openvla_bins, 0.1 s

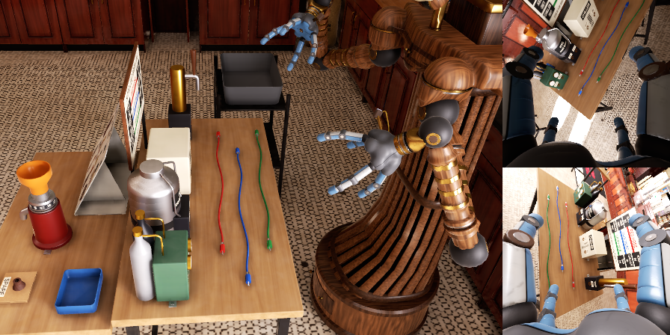R 140 -463 1888, -55 80 -26, -81 -43 38, 195, tips 0 -110 179, 109 0 179, 0 109 179, -109 0 179. L 268 -4 1395, -71 30 63, 37 -60 71, 195, tips 0 110 179, 110 0 179, 0 -110 179, -110 0 179. Base. Camera 1216, 4 -80 -59

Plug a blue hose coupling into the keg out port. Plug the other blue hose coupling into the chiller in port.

128 128 128 128 128 128 255 128 128 128 128 128 128 128 128 128 128 128 128 128 128 128 128 128 128 255 128 128 128 128 128 128 128 128 128 128 128 128 132 148 126
